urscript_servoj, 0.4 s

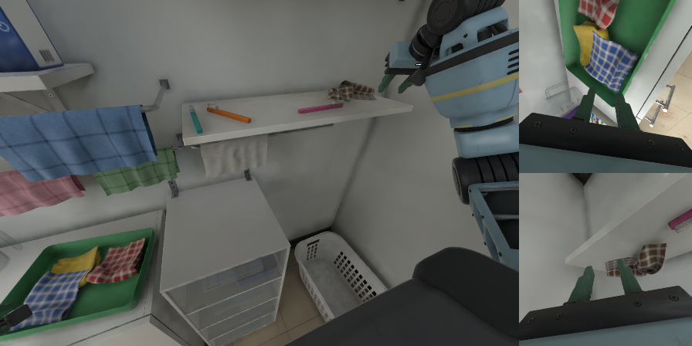R joints 98 56 -23 87 39 -114 28, 526 -566 1302, 56 -37 -74, 55 84 -1, 41. L joints 67 85 -73 127 30 -63 149, 442 459 926, 59 27 -76, -80 10 -59, 34. Torso joints 472. Base. Head -20 37. Camera 151 -30 1405, 75 -27 -61, -34 -94 0
servoj([1.7018, 0.9765, -0.4099, 1.5267, 0.6871, -1.9903, 0.4928]) # right
rq_move(160) # right
servoj([1.1741, 1.4920, -1.2789, 2.2090, 0.5269, -1.0930, 2.6092]) # left
rq_move(177) # left
set_torso([0.472])
set_base([0.000, 0.000, 0.0000])
set_head([-0.3497, 0.6499])

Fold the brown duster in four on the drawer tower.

servoj([1.8108, 0.8945, -0.5033, 1.3269, 0.6134, -1.9413, 0.4733]) # right
servoj([1.1724, 1.4915, -1.2804, 2.2082, 0.5253, -1.0918, 2.6103]) # left
